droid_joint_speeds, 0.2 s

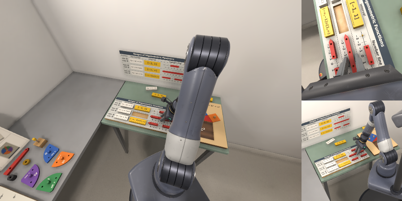R joints 41 39 115 49 37 46, 367 -132 38, 28 36 -89, 77 -63 -1, 23. Torso joints 497. Base. Camera 11 120 719, 59 -28 -76, -42 -91 0

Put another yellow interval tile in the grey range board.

[0.00, -0.01, 0.01, 0.00, 0.00, 0.00, 0.79, 0.000, 0.000, 0.000, 0.00]
